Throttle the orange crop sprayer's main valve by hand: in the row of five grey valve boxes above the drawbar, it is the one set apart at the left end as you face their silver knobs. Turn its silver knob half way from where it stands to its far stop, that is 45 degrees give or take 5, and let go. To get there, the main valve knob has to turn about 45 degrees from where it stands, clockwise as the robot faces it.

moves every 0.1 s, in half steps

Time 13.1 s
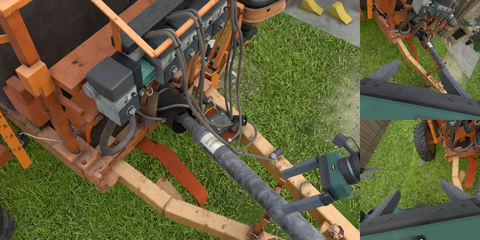C557 R565718339425566496523533591110e581677272 L471735269515562577594466509110e527677178

R500498498500500500496 L500498498
R491504505506500501500
R480514520514500499496
R462528539524498500500
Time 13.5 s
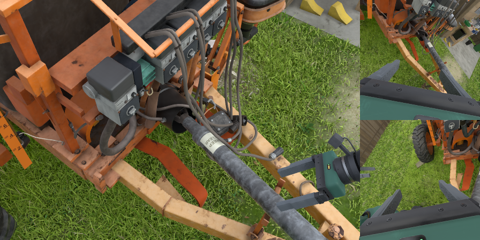C557 R562720342425566500523527593103e581677271 L471735269515562577594466509110e527677178

R446542555532498501496 L498498496
R438548564538498500500
R435548568540498500497
R435546570542498500500
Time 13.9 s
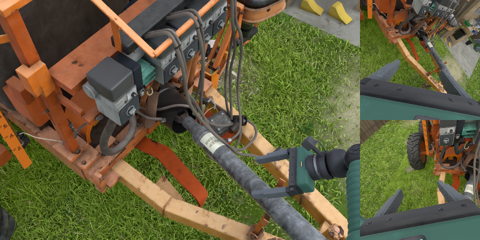C557 R549731356424563514520502598096e579677271 L471735269515562577594466509110e527677178

R435546570542500500496
R433544570542500500500
R433542570542500500496
R431542570542500500500
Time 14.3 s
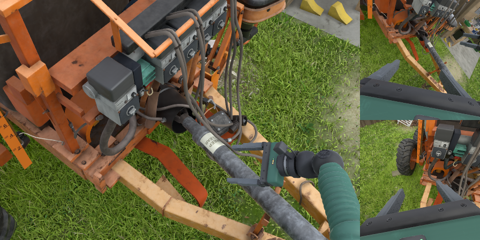C557 R535740371424557531519474595088e578677275 L471735269515562577594466509110e527677178

R431540568542500500496
R431538568542498500500
R429536570542498500497
R429534570542500500500
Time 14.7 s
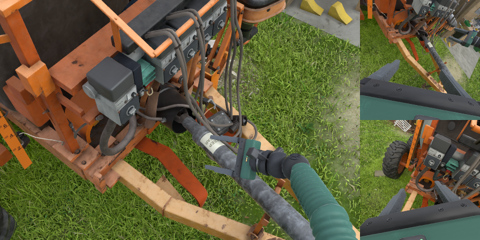C557 R520749385423545544517448584081e576679285 L471735269515562577594466509110e527677178

R429532568542500500496
R427532567542500500500
R427530567542500502496
R427528567542498502500
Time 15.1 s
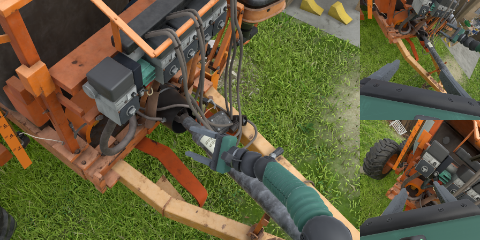C557 R505756400422531554516426566073e572686300 L471735269515562577594466509110e527677178

R427526567542498500496
R427524567542500500500
R425522565542500502500
R423522565542500502500
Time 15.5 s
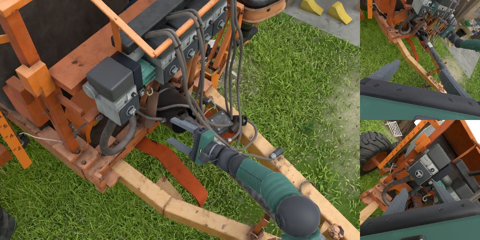C557 R490762414421514559515411542069e565699316 L471735269515562577594466509110e527677177

R423520565542498502500e457592568
R437516554536498501500e465584555
R458508536526500501500e474564536
R476500518516502502500
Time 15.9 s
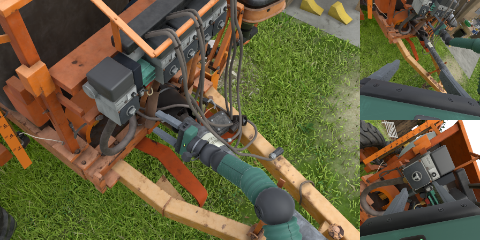C557 R478766425420501560515404522069e557715327 L471736269515562577594466509110e527677177

hold
hold
R500494496500500500500
hold
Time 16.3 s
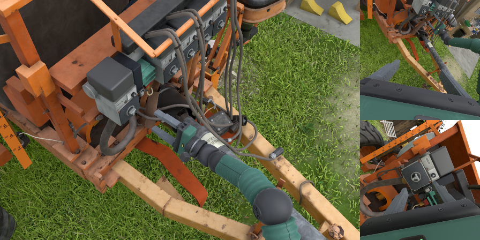C557 R477766425420500560516403521069e557716328 L471735269515562577594466509110e527677177

hold
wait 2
R501494494
R503492494
hold
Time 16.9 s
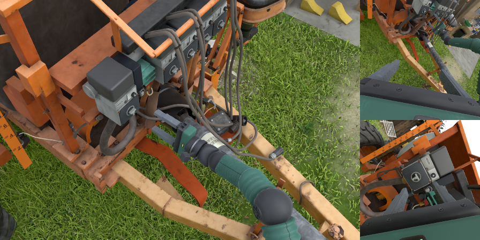C557 R477766425420500560516403521069e557716327 L471735269515562577594466509110e527677177

R500494496
hold
hold
R475500510511498493489
R450506523521498486478
